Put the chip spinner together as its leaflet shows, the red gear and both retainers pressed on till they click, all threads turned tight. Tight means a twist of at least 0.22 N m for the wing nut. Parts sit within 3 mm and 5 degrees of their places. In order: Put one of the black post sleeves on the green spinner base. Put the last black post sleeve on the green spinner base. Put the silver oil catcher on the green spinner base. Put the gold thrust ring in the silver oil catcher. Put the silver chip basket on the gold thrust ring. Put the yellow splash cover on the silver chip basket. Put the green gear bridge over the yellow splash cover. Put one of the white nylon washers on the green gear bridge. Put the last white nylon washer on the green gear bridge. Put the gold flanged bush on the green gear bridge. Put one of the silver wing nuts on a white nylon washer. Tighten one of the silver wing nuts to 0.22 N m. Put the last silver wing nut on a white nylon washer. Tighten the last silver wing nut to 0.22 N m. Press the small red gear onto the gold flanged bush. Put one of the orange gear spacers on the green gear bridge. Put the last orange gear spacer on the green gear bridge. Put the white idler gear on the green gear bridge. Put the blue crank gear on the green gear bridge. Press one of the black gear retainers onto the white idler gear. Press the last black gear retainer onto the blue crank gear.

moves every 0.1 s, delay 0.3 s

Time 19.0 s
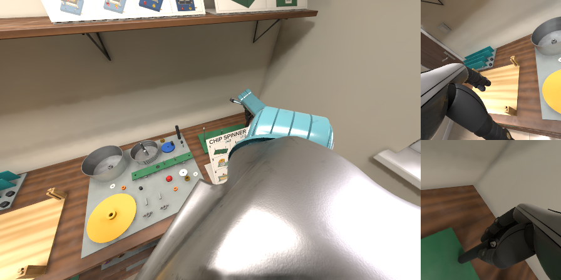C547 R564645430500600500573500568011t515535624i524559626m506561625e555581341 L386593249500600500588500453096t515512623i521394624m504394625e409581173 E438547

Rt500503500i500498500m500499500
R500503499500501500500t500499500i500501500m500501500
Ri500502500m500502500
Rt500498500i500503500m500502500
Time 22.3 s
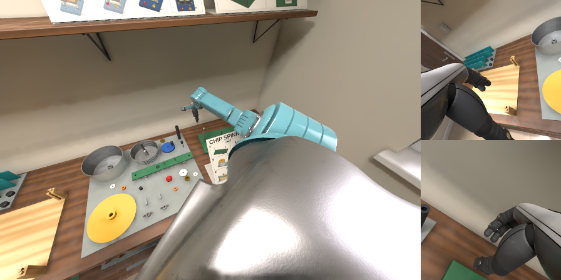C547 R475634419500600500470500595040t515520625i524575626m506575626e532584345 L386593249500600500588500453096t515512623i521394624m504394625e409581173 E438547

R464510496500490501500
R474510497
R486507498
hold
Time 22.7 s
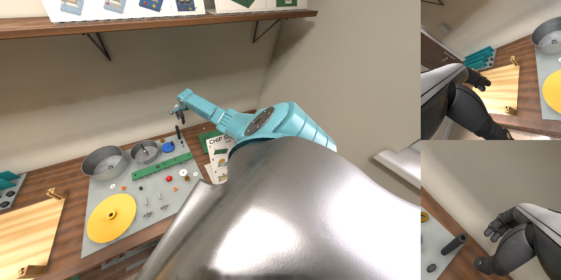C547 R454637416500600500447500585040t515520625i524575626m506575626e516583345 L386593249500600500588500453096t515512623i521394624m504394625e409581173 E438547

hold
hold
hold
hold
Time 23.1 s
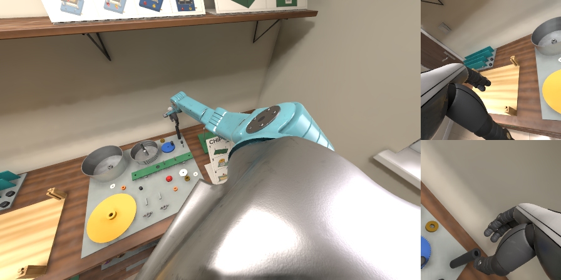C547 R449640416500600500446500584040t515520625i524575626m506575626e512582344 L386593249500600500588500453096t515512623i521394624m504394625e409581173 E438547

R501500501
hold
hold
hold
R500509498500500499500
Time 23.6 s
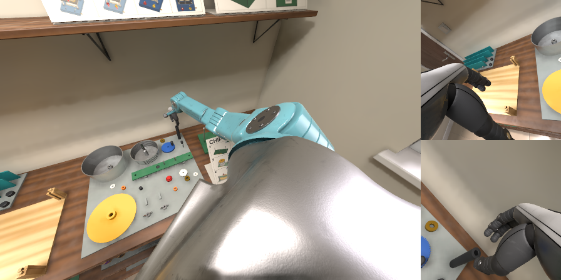C547 R449640416500600500446500584040t515520625i524575626m506575626e513582344 L386593249500600500588500453096t515512623i521394624m504394625e409581173 E438547

R500517498
R500520498
R500518499
R500515500
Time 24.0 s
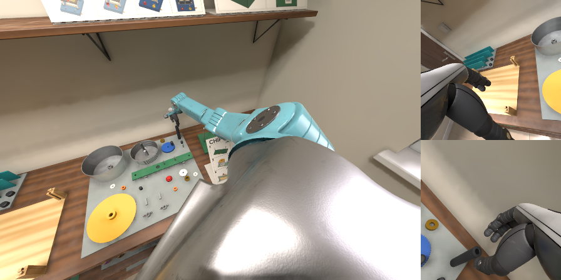C547 R449643416500600500446500584040t515520625i524575626m506575626e511583344 L386593249500600500588500453096t515512623i521394624m504394625e409581173 E438547

R500512500
R500508500
R500506500
hold
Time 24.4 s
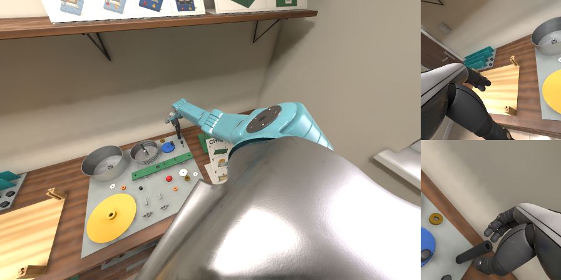C547 R449649415500600500446500584040t515520625i524575626m506575626e508583342 L386593249500600500588500453096t515512623i521394624m504394625e409581173 E438547

hold
R500500500
Rt500507500i500494500m500494500
hold
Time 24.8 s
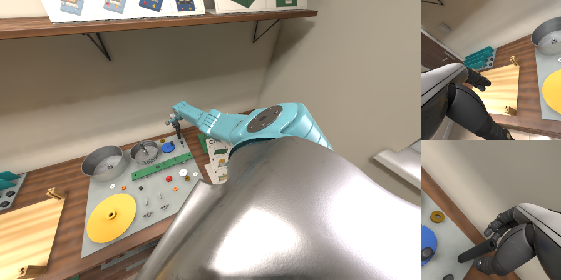C547 R449651415501600500446500584040t515520625i524575626m506575626e507582342 L386593249500600500588500453096t515512623i521394624m504394625e409581173 E438547

Rt500507500i500494500
Rt500506500i500494500m500494500
Rt500505500i500494500m500494500
Rt500505500i500494500m500494500
Rt500505500i500493500m500494500
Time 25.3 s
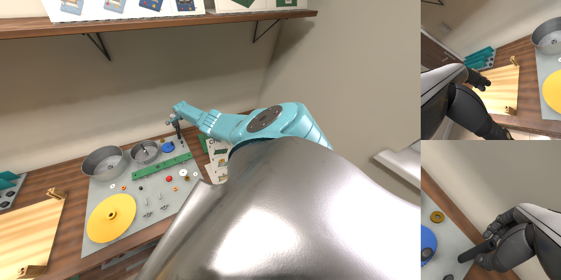C547 R449651415500600500446500584026t515527625i524568626m506568626e507583342 L386593249500600500588500453096t515512623i521394624m504394625e409581173 E438547

Rt500505500i500493500m500494500
Rt500501500i500495500m500494500
Rt500502499i500497499m500499499
Rt501509497i499495498m500497498
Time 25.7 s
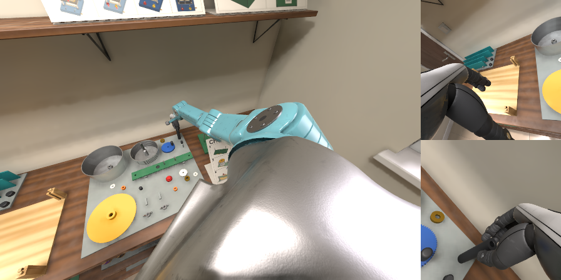C547 R449651415500600500446500584014t515532625i524561626m506561626e507583342 L386593249500600500588500453096t515512623i521394624m504394625e409581173 E438547

Rt502516495i499493497m500496497
Rt502520494i498491497m500493497
Rt502518494
hold
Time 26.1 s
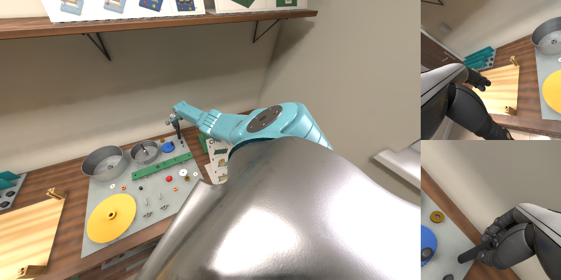C547 R449651415501600500446500584012t515532625i524559626m506559625e507583342 L386593249500600500588500453096t515512623i521394624m504394625e409581173 E438547

Ri498490497
Rt501515495
hold
hold
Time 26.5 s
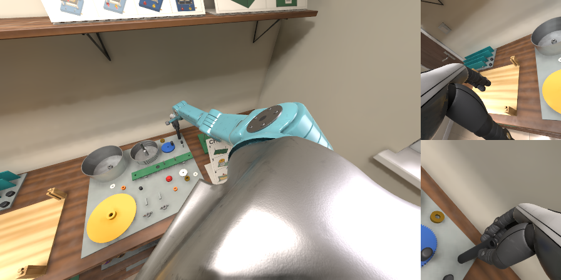C547 R449651415500600500446500584010t516534624i525560626m506559625e507583342 L386593249500600500588500453096t515512623i521394624m504394625e409581173 E438547

hold
hold
hold
R499499500
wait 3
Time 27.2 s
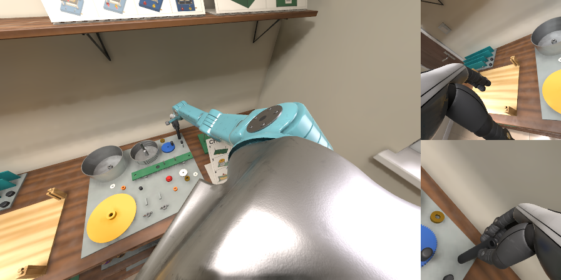C547 R449651415500600500446500584010t516534624i525559626m506559625e507582342 L386593249500600500588500453096t515512623i521394624m504394625e409581173 E438547

R500488500
R501475500
R504467499500496500500
R507466498500490500500
R513469497500485500500
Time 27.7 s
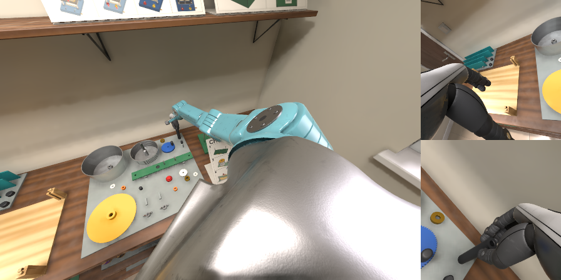C547 R449648415500600500446500584010t516534624i525559626m506559625e510583343 L386593249500600500588500453096t515512623i521394624m504394625e409581173 E438547

R519473495499482500500
R522476494499481500500
R524477494499481500500
R525478494499481500500
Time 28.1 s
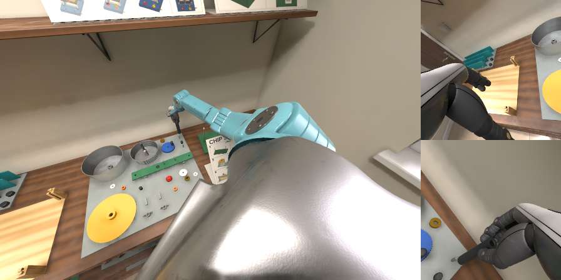C547 R453634414500600501434500575010t516534624i525559626m506559625e522582346 L386593249500600500588500453096t515512623i521394624m504394625e409581173 E438547

R526479494500481500500e530486507
R526480494500480500500
R526480494499480500500
R526479494499481501500
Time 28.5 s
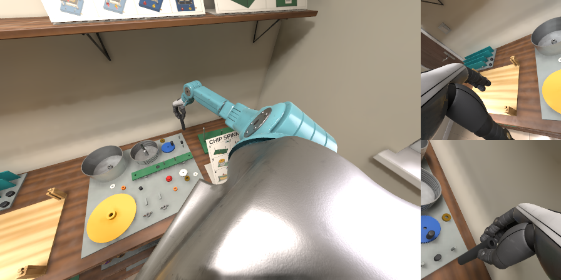C547 R463625412501600500416500554010t516534624i525559626m506559625e535578349 L386593249500600500588500453096t515512623i521394624m504394625e409581173 E438547

R526480494499481501500
R527481494499481500500
R528483494499481500500
R529486493499481500500
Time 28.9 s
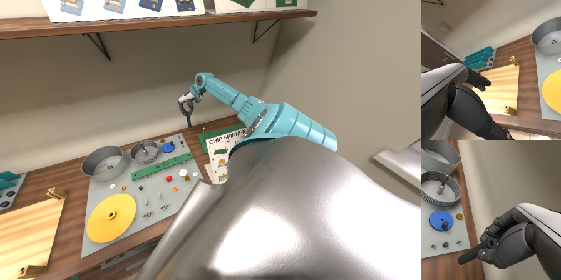C547 R473617409500600501404500529010t516534624i525559626m506559625e544572350 L386593249500600500588500453096t515512623i521394624m504394625e409581173 E438547

R529490493500482500500
R528497493500489500500
R523503494
R514503497499499499500t500515495i497490496
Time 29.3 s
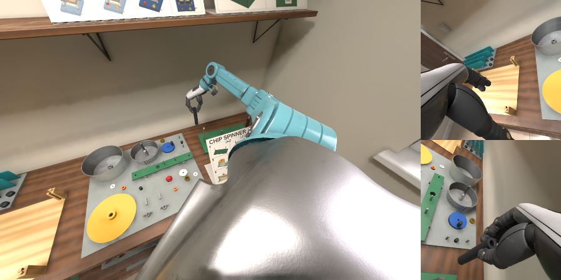C547 R485610406500600500400500502010t516534624i525559626m506559625e550568351 L386593249500600500588500453096t515512623i521394624m504394625e409581173 E438547

R505501499
hold
hold
hold
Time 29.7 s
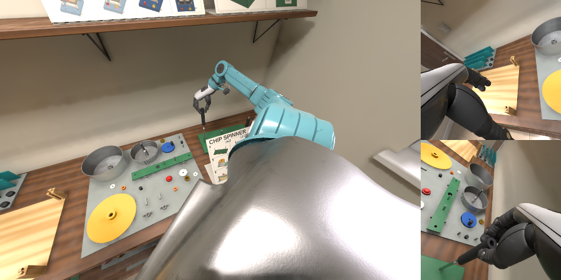C547 R493610404500600500400500495010t516534624i525559626m506559625e554567349 L386593249500600500588500453096t515512623i521394624m504394625e409581173 E438547

R499503499
R499506499500501500500
R499508499
R500507499
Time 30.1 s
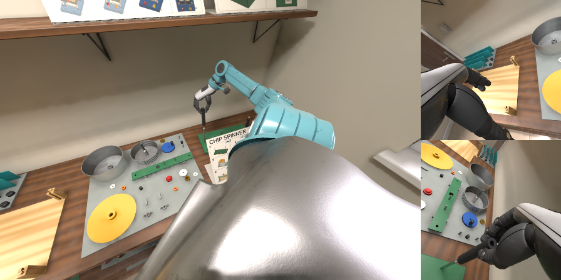C547 R493610404500600500400500495010t515534624i524559626m506559625e554568349 L386593249500600500588500453096t515512623i521394624m504394625e409581173 E438547

R500507500
R500506500
R500506500
R500505500
